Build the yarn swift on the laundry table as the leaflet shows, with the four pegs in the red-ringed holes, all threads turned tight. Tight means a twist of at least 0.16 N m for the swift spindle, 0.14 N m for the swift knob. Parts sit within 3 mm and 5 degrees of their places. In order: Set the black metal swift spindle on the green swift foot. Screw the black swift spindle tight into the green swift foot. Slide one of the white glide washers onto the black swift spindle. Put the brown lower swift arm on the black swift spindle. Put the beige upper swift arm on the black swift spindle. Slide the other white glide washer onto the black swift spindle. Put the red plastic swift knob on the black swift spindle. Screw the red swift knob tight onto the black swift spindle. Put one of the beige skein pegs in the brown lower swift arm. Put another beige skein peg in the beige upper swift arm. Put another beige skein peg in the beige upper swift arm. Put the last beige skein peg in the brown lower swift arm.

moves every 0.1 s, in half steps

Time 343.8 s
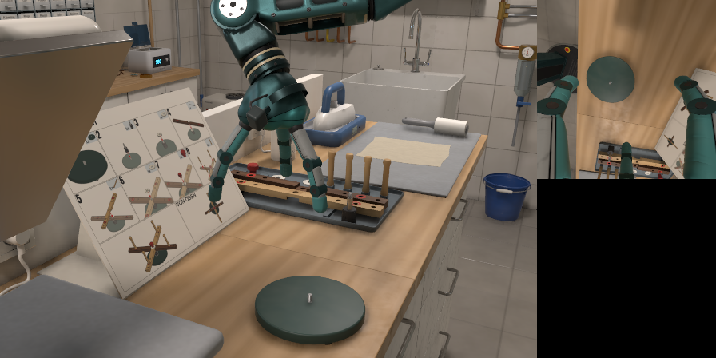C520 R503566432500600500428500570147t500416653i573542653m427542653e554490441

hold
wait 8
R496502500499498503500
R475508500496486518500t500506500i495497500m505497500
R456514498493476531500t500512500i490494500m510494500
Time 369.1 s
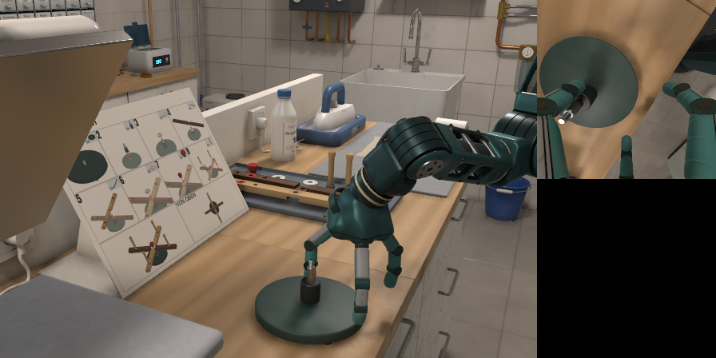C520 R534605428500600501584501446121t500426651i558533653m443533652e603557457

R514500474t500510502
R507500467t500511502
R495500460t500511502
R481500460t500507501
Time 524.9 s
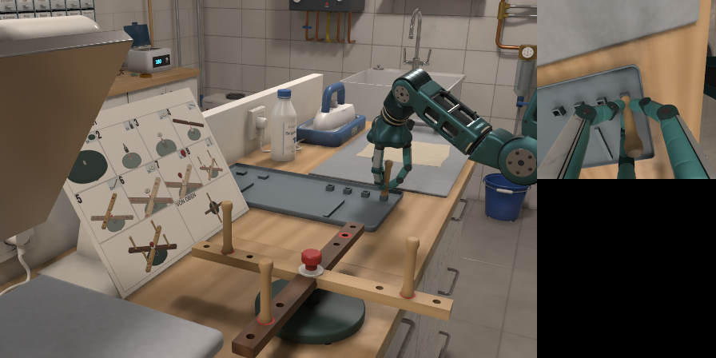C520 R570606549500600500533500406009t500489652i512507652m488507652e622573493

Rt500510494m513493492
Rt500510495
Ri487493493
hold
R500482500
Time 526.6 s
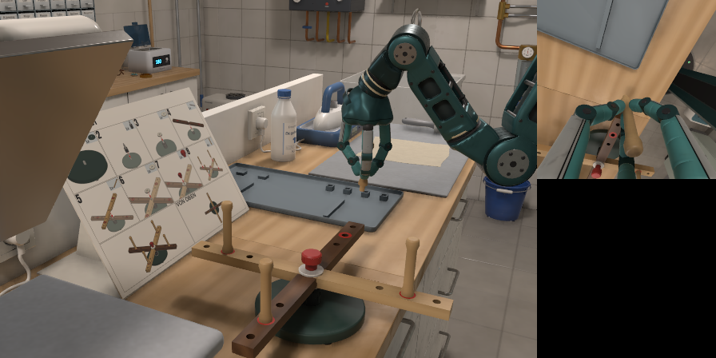C520 R546581494502600500583498445008t500489652i511507652m489507652e606570482

R452502392497464499500
R457504406497468499500
R462506417497472499500
R470506433497476499500
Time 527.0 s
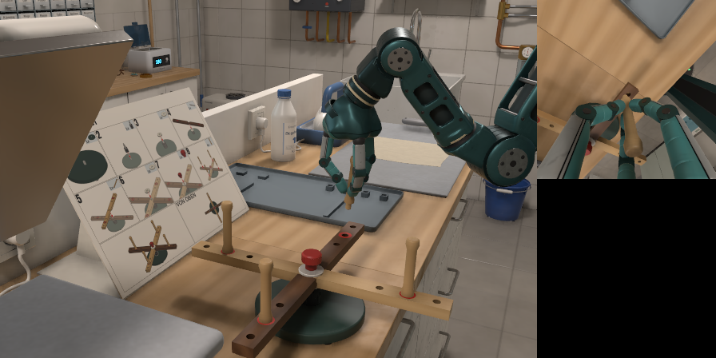C520 R537582474504600500594496467008t500489652i511507652m489507652e600567475

R477504448497482499500
R485502467498488501500
R493500486
hold
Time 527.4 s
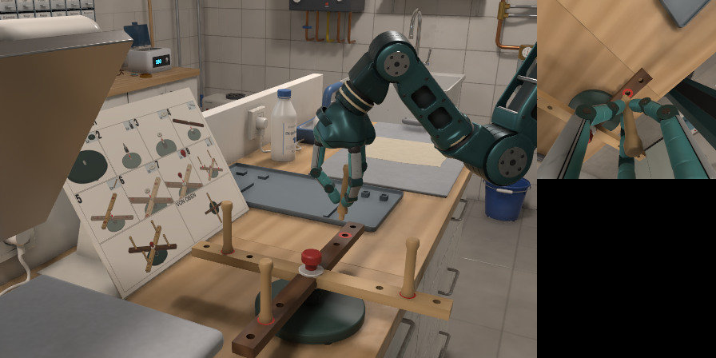C520 R533583466504600499597496476008t500489652i511507652m489507652e598566473

hold
hold
hold
R503512498494500492500
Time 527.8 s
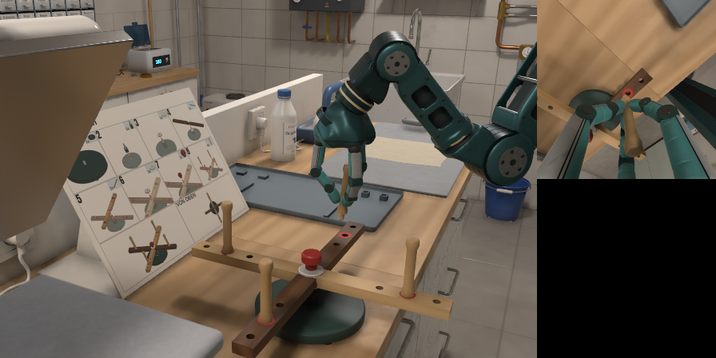C520 R533583466504600499597496476008t500489652i511507652m489507652e598566473

R505522497492500484500
R504526499494502487500i487492492
R504524499
R503522498
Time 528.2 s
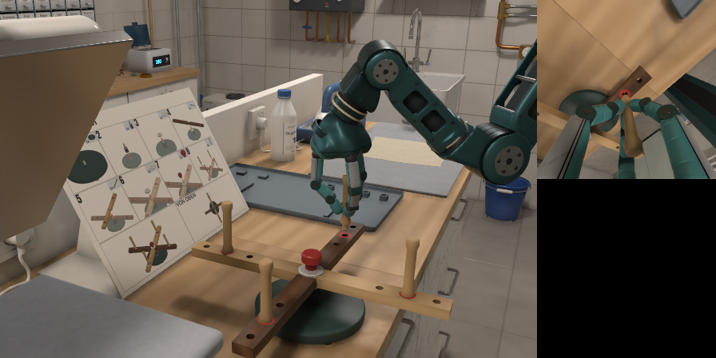C520 R534588465512599495596487475008t500489652i511507652m489507652e598566474

R502518499
R500516500
R500516500
R497514502500496500500
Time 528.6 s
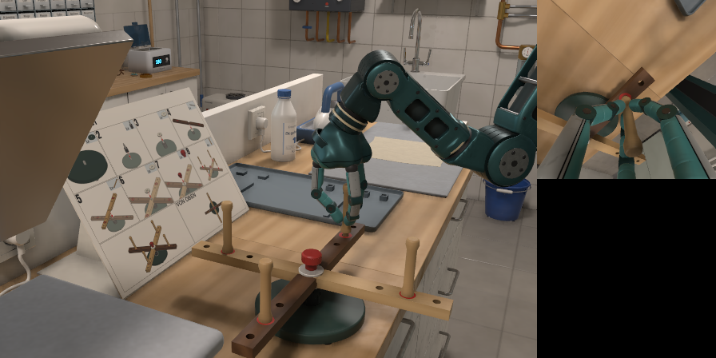C520 R534591465511599495596488475008t500489652i511507652m489507652e600567474

R493512504500492500500
R495508503
hold
R500500500
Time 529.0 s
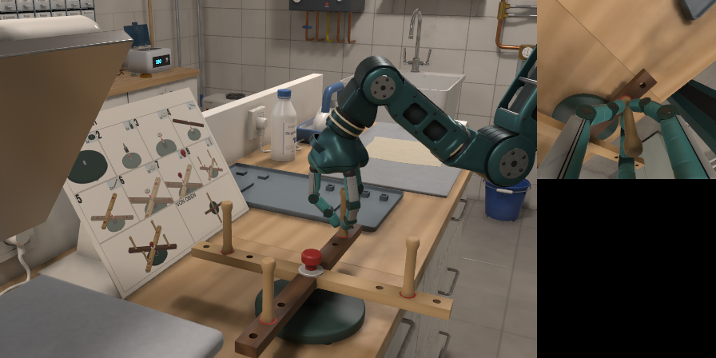C520 R534593466512599495597488479008t500489652i511507652m489507652e600567474

hold
Rt500507496i490493494m509494495
R500498500t500503499i497498498m503498498
Rt500499500i501500500m499500500
Rt500499500
Rt500498500i501501500m499501500
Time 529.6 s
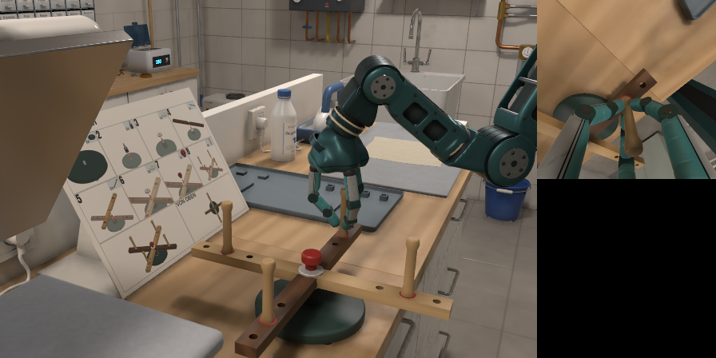C520 R534593466512599495597488479011t500487652i513507652m487507652e600567474

Rt500498500i502501500m498501500
Rt500493500i505503500m495503500
Rt500488500i510506500m490506500
R500494500t500484500i513508500m487508500
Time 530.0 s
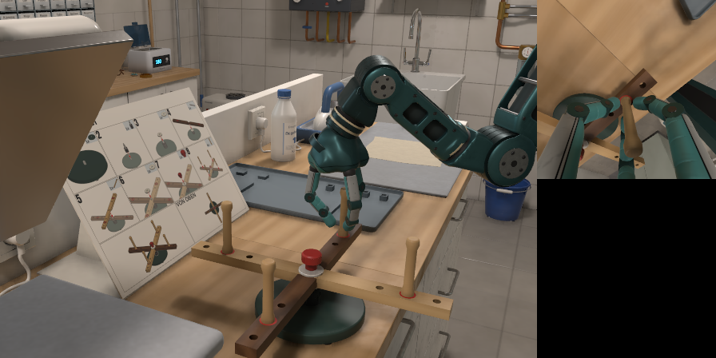C520 R534593466512599495597488479028t500478652i520511652m480511652e600567474

R500468500500494500500t500487500i511506500m489506500
R500436500500488500500t500492500i507504500
R498404501500482500500
R493388504500482500500
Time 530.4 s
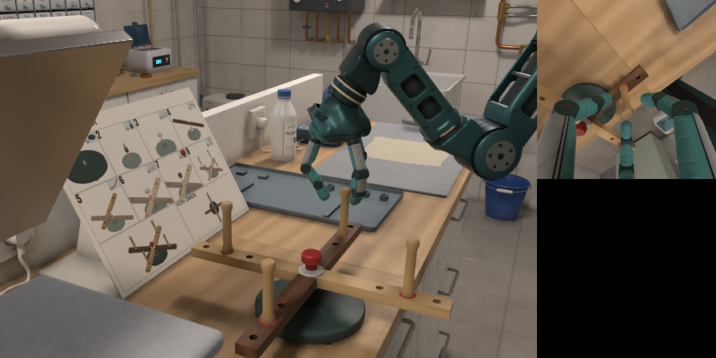C520 R533577466511599497599488488048t500467652i528516652m472516652e594564474

R463402517500500500500
R435430536499522498500
R441468559499536498500
R467498573500538500500
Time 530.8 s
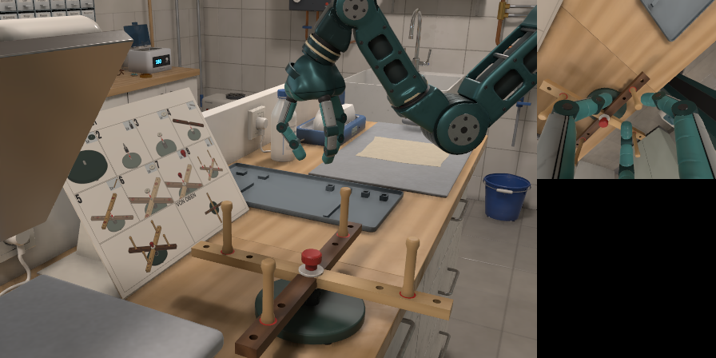C520 R522565475511599494595487472049t500467652i529517652m472516652e579553476

R499512575501530502500
R524512565501520502500
R533510553500514500500
R527508537500508500500
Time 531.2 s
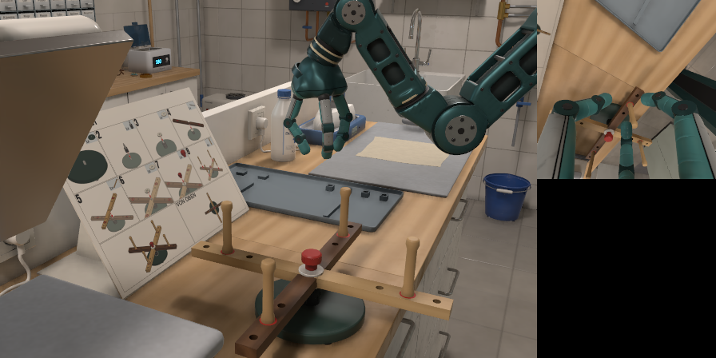C520 R527568488510599492590488458049t500467652i529517652m472516652e582556483

R515506519502504499500
hold
hold
R500500500
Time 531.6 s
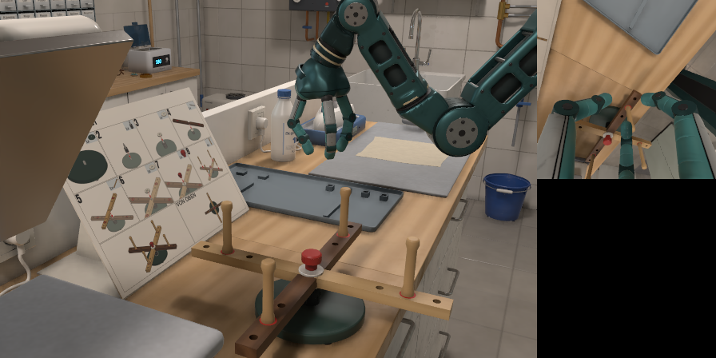C520 R528568489510599493590488457049t500467652i529517652m472516652e583557484

hold
hold
hold
hold
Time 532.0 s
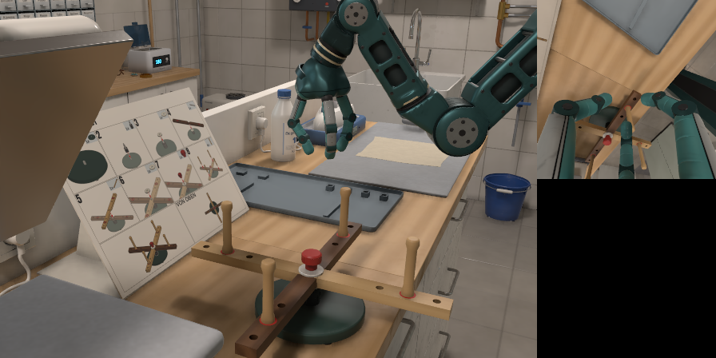C520 R528568490510599493590488457049t500467652i529517652m472516652e583557484

hold
hold
hold
hold
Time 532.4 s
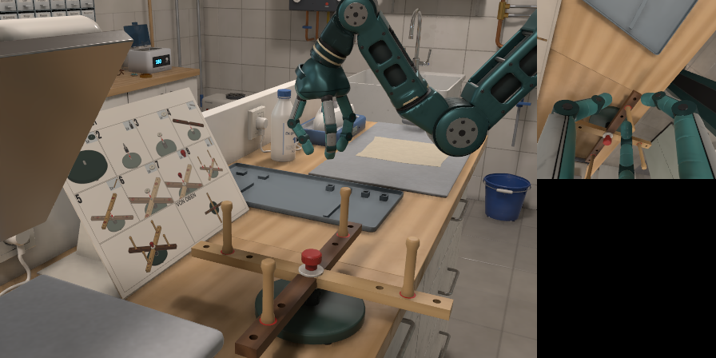C520 R528568490510599493590488457049t500467652i529517652m472516652e583557484

done
